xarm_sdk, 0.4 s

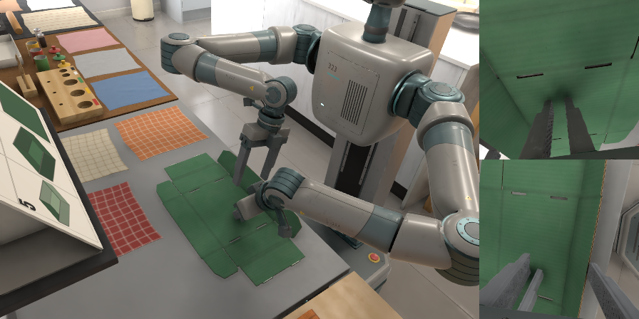R 471 2 857, 26 -1 -97, -96 5 -26, 90. L 539 51 802, -3 -57 -82, 100 -5 -1, 18. Base. Camera 981 570 1549, -49 -60 -64, -79 61 4
right.set_servo_cartesian([470.6, 1.9, 857.4, -164.9, 0.3, -93.1])
right.set_gripper_position(596)
left.set_servo_cartesian([538.6, 51.0, 801.9, -179.5, 34.8, 87.4])
left.set_gripper_position(121)
base.move(0.0, 0.0, 0.0)

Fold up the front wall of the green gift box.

right.set_servo_cartesian([456.0, -2.9, 854.2, -165.0, 0.2, -92.6])
left.set_servo_cartesian([546.5, 50.5, 804.3, -179.5, 34.8, 87.4])
left.set_gripper_position(54)
